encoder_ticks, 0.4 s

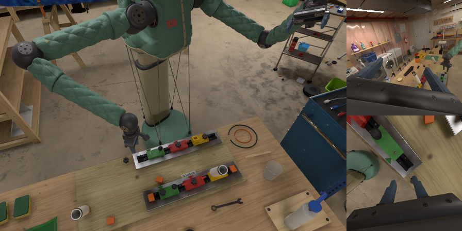R joints 38 96 -68 122 -103 62 -7, 473 -601 129, 0 0 -100, 61 -79 0, 42. L joints 57 29 -23 105 -83 60 -46, 812 67 681, 26 -96 -7, -88 -21 -42, 110. Torso joints 888. Base. Camera 1075 -865 1124, -48 43 -76, 67 74 -1
2477,3141,1273,3434,874,2748,1963,42,2701,2372,1783,3244,1103,2727,1526,110,888,0,0,2048

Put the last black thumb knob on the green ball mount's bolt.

2438,3165,1239,3380,885,2668,1755,42,2701,2372,1783,3243,1103,2727,1525,110,888,0,0,2048
